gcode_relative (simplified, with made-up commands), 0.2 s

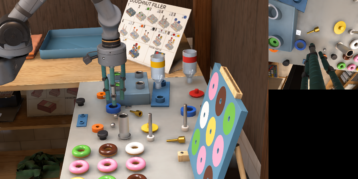R 495 -37 81, -1 0 -100, 84 -54 0, 43. Camera 553 -1496 764, 1 91 -41, 100 -3 -4

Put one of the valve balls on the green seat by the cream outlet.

G91 G1 X0.2 Y-3.2 Z-20.7 A0.3 B0.0 C-1.2 S43.0
